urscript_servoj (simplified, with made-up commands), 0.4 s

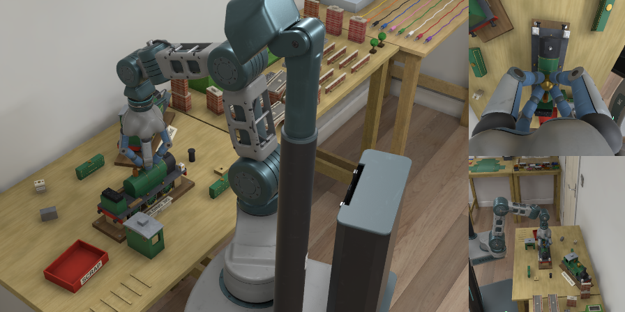R joints 73 -62 5 111 0 64 -135, 434 -219 138, 0 0 -100, -56 83 0, 20, tips 0 -19 157, 20 0 157, 0 20 157, -19 0 157. Torso joints 576. Base. Camera -258 888 1121, 30 -74 -60, -93 -37 -1
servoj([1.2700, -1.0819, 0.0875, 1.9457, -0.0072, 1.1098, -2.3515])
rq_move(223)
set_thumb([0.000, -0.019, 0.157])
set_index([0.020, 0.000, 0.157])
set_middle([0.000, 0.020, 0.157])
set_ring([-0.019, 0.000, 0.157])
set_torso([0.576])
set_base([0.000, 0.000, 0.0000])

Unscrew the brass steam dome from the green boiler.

servoj([1.2887, -1.1094, 0.0965, 1.9313, 0.0006, 1.1158, -2.7873])
rq_move(246)
set_thumb([0.000, -0.005, 0.150])
set_index([-0.003, 0.000, 0.144])
set_middle([0.000, -0.004, 0.144])
set_ring([0.002, 0.000, 0.144])
set_base([0.000, 0.000, -0.0003])
